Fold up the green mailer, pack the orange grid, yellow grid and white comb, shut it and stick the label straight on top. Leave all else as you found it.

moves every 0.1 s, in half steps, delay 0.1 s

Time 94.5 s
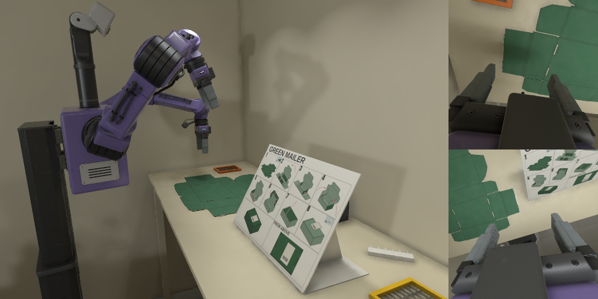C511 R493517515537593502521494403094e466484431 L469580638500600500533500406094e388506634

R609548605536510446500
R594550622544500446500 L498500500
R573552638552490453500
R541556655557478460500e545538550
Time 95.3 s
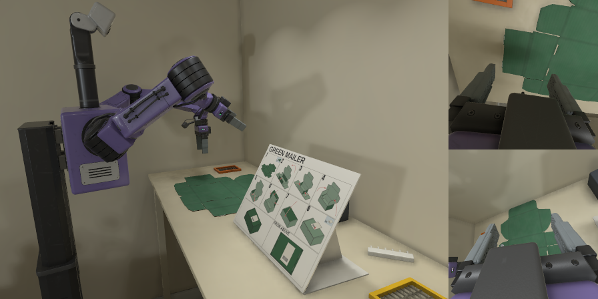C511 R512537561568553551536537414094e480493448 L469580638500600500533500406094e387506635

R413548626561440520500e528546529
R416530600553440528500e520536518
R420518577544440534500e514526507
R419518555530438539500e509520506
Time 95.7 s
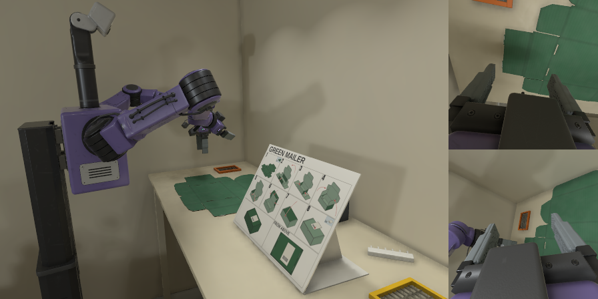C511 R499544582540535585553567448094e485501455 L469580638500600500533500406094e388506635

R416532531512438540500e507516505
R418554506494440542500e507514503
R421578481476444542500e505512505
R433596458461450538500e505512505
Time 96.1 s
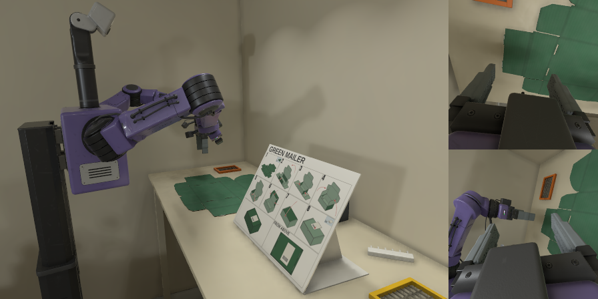C511 R485550587500534594549582471094e487503456 L469580638500600500533500406094e388506635

R447614437446458535500e505510505
R465618419435466529500e504508507
R484612407429476520500e504508507
R498596400425484513500e501502506
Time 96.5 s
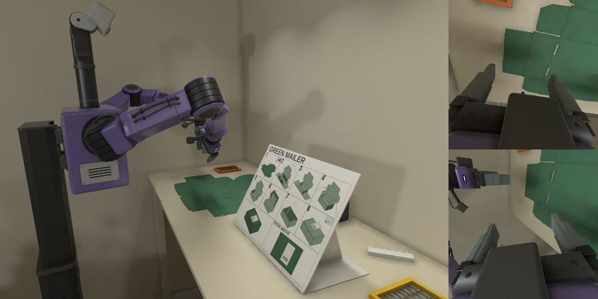C511 R476568577470557577541580457094e488505457 L469580638500600500533500406094e388506635

R515576401425492503500e499496506
R528552405429498494500e496488509
R540532413434504487500e496488509
R551516420439510482500e495488507
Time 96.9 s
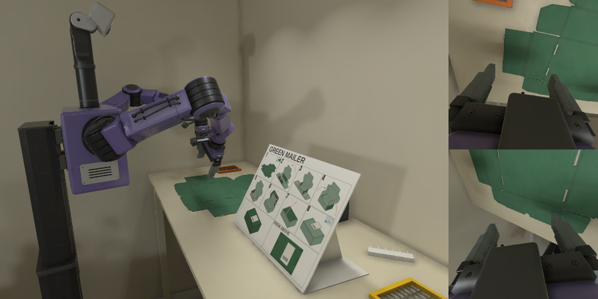C511 R478581561466582546542557430094e488505457 L469580638500600500533500406094e388506635

R559504427444512476500e495488507
R562496434450516473500e495488507
R562490441458516472500e495488507
R559488449464518473500e497492505
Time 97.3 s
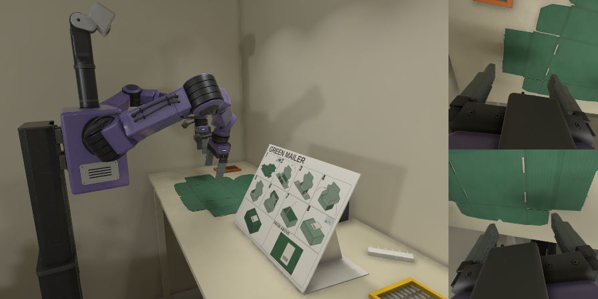C511 R488582548480596520542527413094e487504458 L469580638500600500533500406094e388506635

R555486456471516475500e497492505
R548484464475514478500e497492505
R539484472482512481500e497492505
R529488480487508486500e498496502
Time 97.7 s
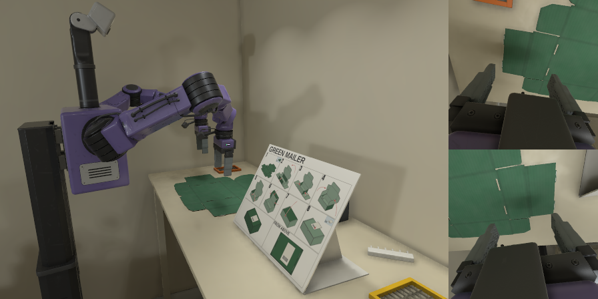C511 R497580541495600505536506407094e486502459 L469580638500600500533500406094e388506635

R518492488492506491500
hold
hold
R500500498
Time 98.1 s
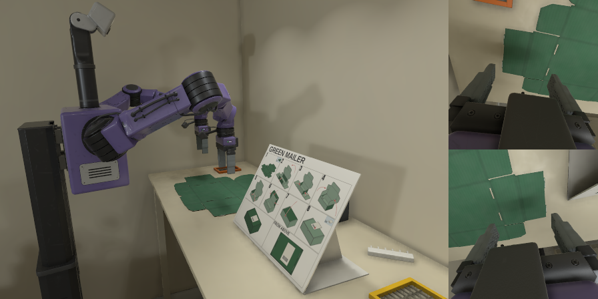C511 R500578539500600500533500406094e486502459 L469580638500600500533500406094e388506635

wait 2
R504504501500500498462 L504504501502500498460
R530530508502500491500 L524530507502500491500
R558560517505500485460 L548560517505500485460
R580582523506500480460e519548525 L566582524508500480460
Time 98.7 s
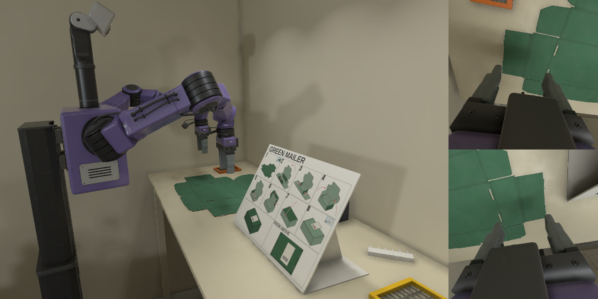C511 R501580540501600500533500405058e486502460 L470581638501600501533500406058e388507635

R588592523508500478460 L573590526508500478460e540552498
R582596522506500480481 L566592524506500480481e540554496
R569598519505500485500 L555592518505500485500e539554492
R552596516504498489500 L544592514504500489500e543556489
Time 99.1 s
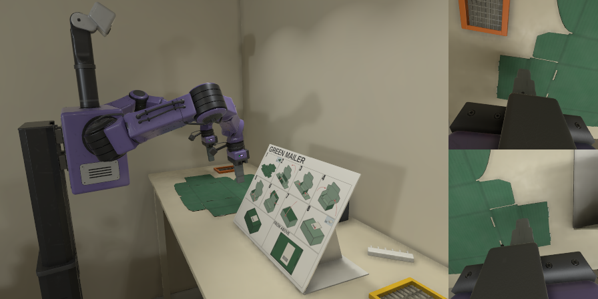C511 R515594543512599504532500405000e489511464 L481596642512599504533500406000e395514634

R539594513 L533588512
R524568509 L522562508
L513532504
R504510501
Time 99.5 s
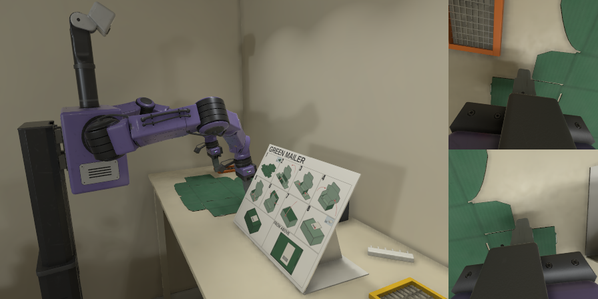C511 R522610546516599505533499406000e491520470 L488610644516599506533500406000e402523632

hold
hold
hold
R498520502 L501520496
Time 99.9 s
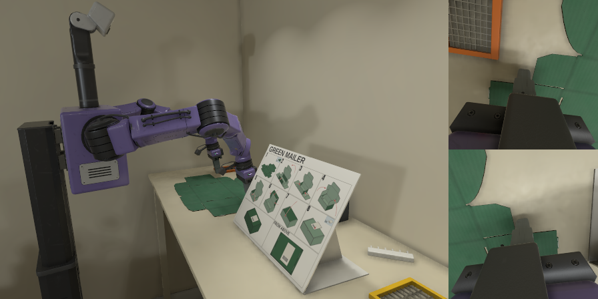C511 R522611546517598506533500406000e491520471 L488611644517598506533500406000e403524632

R495536507500502500500 L502536489
R491536514 L502534481
R492518520 L506518478
R493506516 L505506483
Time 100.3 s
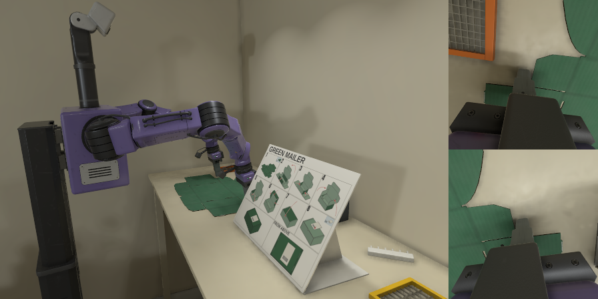C511 R522615547517598505533500405000e491522473 L489615643516598506533500406000e404525631

R496500509 L502500487
R499486504 L502488491
R497470507e499488496 L504472491500502500500
R495452513496500499500e495480507 L505454487507500503500
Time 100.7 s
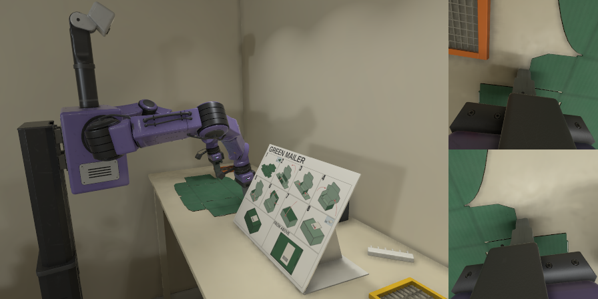C511 R521616549517598505532499405000e491522475 L489615641516598507533501406000e405525630

R490442520487500496500e489474529 L506442478513500505500
R487440529478500492500 L508442470522500508500
R488448533474500491500 L511448465526500509500
R491466528478500492500 L511466473520500508500
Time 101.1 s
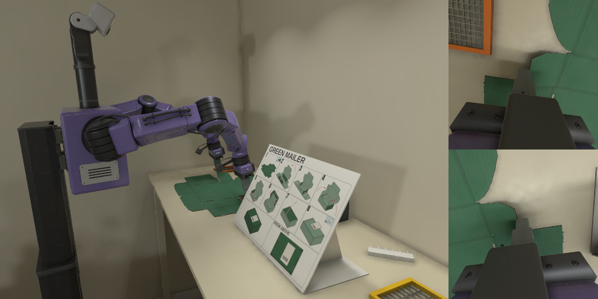C511 R520607551519598498532492406000e489518478 L490607639514598514533509406000e406519629

hold
R498496509
hold
hold
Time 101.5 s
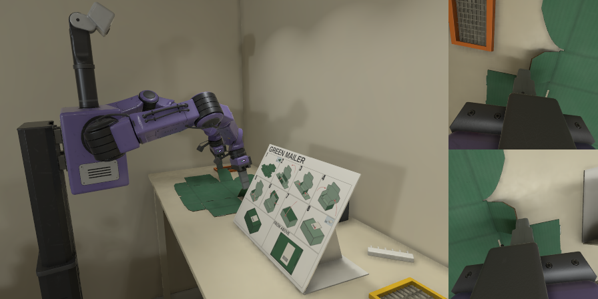C511 R519602554522597488532481407000e486516486 L491602636510597523532519407000e409514625

R506506489515500505500 L498506511487500495500e478518523
R509510476526500509500 L493510524473500489500
R514518467537500513500 L488518533465500487500
R512522467539500513500 L489524535462500485500
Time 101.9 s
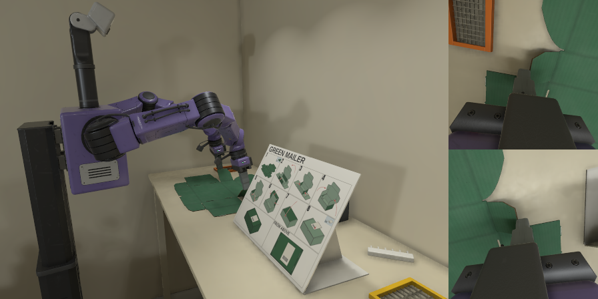C511 R520603552520598494532487406000e488516481 L490603637512598517533512406000e406516627

R509534472539500513500e519536402 L489534527460500485500
R506544478539500513500 L492544520461500487500
R502552491538500515500 L498550509463500487500
R501550504537500513500 L502552498463500487500
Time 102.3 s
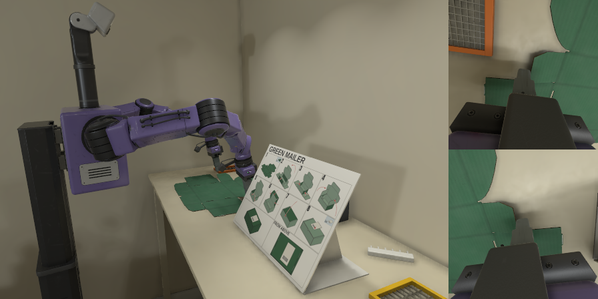C511 R521608547513598516532511406000e492521465 L488608642520598495533488406000e400525633

R495534515531500510500 L505534487469500488500
R493512524526500507500 L508512478476500491500
R488480531520500506500 L510480469482500493500
R487456535513500504500e500496498 L511458463489500494500
